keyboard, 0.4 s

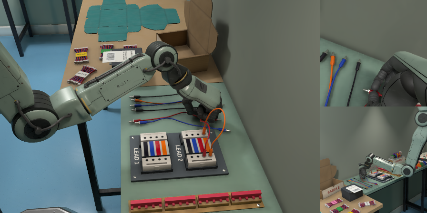R 134 628 716, 2 99 12, 98 1 -18, 0, tips 23 44 128, 25 65 131, 8 52 88, -13 48 78. Base. Camera 633, 0 64 77, 100 -1 0

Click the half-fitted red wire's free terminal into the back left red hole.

> thumb -1 -2 1 index -1 2 2 middle 0 0 -3 ring 0 0 -2
